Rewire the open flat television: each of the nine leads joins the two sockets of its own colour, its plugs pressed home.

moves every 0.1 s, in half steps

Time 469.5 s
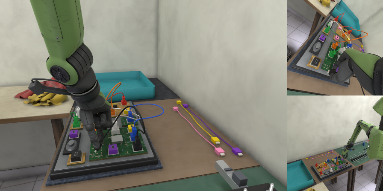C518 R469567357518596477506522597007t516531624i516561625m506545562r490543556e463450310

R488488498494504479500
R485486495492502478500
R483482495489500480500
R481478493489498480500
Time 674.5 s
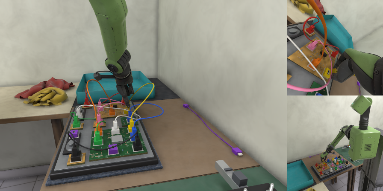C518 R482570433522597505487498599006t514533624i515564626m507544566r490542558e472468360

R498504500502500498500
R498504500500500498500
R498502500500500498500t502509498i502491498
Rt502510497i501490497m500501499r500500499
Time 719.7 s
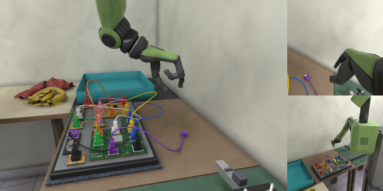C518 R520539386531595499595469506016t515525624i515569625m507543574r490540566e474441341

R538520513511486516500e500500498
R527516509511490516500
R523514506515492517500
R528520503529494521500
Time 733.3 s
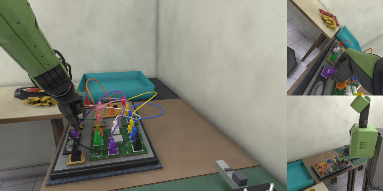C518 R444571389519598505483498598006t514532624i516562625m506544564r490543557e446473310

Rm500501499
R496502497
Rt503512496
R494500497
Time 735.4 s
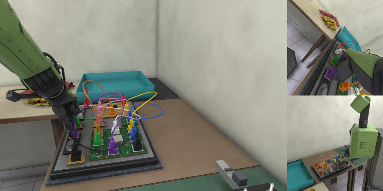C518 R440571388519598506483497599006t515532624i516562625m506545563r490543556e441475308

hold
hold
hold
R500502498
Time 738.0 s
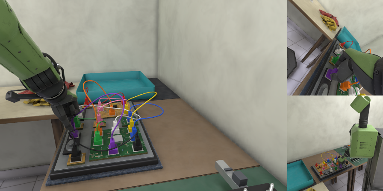C518 R440571387519598506484497599006t514532624i516562625m506545563r490543556e440475308

hold
hold
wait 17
Rt502509498i501491498
Rt502505499i501494499
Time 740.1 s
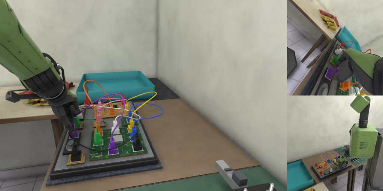C518 R440571387519598506484497599007t514532624i515562625m506545563r490543556e440475308

Rm500499502r500500501
Rt501507498i501492498
Rt501509497i501490497
Rt501510497i501489497m500500499
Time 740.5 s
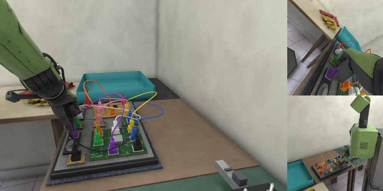C518 R440571387519598506484497599006t514532624i515562625m506544564r490543557e440475308

Rt501509498i501491497m500501499r500500499
Rt501506499i501493498
Rm500500501r500500501
Rm500499502r500499502
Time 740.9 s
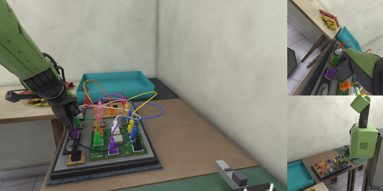C518 R440571387519598506484497599007t514531624i515562625m506545564r490543557e440475308

hold
hold
hold
hold
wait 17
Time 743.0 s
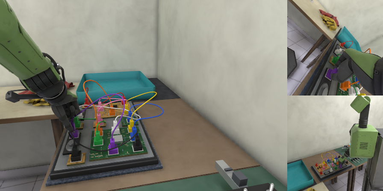C518 R440571387519598506484497599007t514531624i515562625m506544565r490542558e440475308

hold
hold
hold
hold
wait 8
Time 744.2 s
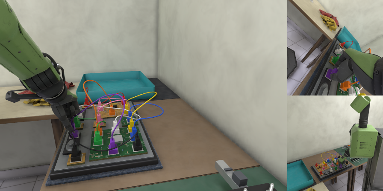C518 R440571387519598506484497599007t514531624i515562625m506544565r490542558e440475308

hold
hold
hold
hold
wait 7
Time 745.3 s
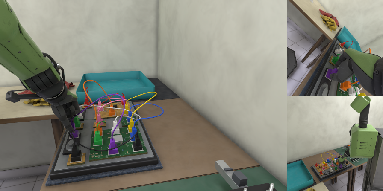C518 R440571387519598506484497599007t514531625i515562625m506544565r490542558e440475308

hold
hold
R500498502t501508498i501492498
R497496504t501509498i501491498r500500499
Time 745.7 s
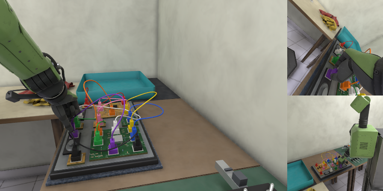C518 R440571387519598506484497599007t514531625i515562625m506544565r490542558e440475308

R497496506m500501499r500501499
R497498504502500500500r500501498
Rt502510497m500501498
R500500502
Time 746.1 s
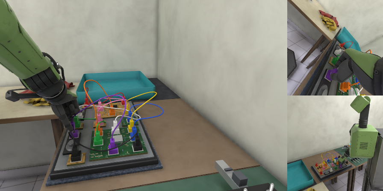C518 R440571388519598507484497599007t515532625i515562626m506545563r490543556e440475308

hold
R500502500
R500504498
hold
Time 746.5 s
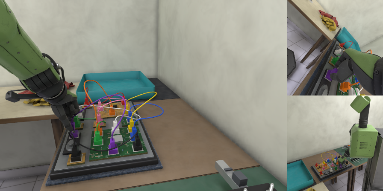C518 R440571388519598507484496599007t515532624i515562626m506545563r490543556e440475307

R502502498500500500500
R502504498t501511497i502488496
Rt501513496i502486495
Rt501515496i502485495
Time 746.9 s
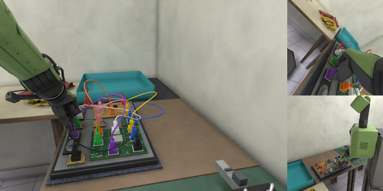C518 R440571388519598507484496599006t515532624i515562625m506545563r490543556e440475307

R502502498t502517495i503483495
Rt502519494i503482494
Rt502520493i503481493
R500500500
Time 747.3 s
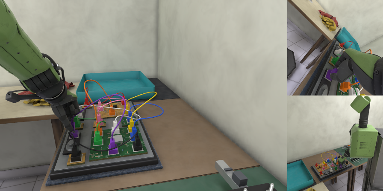C518 R440571388519598507484496599006t515532624i515561625m506545563r490543556e440475307

R500498500498500500500
R500498498
R501498496498498500500t501514496i502486496
Rt501510497i502491497
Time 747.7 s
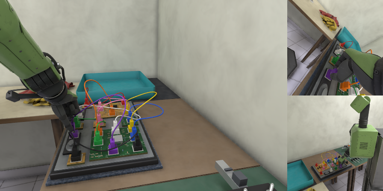C518 R440571388519598506483497598006t515532624i515562626m506545563r490543556e441475308

R500498498498500500500
hold
R500500500
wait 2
R500500502
R502500502t501511497i501489497
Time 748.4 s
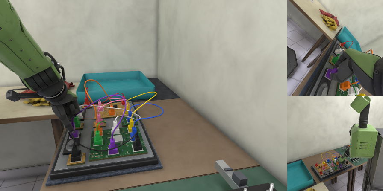C518 R440571387519598505483498599007t515532624i516562625m506545563r490543556e441474308

R502500502502500500500
hold
R500502500
R500504498
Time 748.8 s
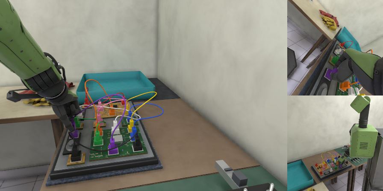C518 R440571388519598506483497599006t515532624i515562626m506545563r490543556e441474308

hold
R502504498500500500500
R502504498t501513496i502487496
R500504498500500500500t501516495i502484495
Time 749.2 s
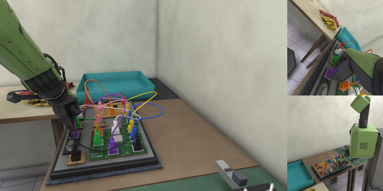C518 R440572388519598507483496599006t515532624i515562626m506545563r490543556e440475308

R500502498t502518495i503482494
Rt502519494i503480493
Rt503521493i504479492
Rt504530487i506470486
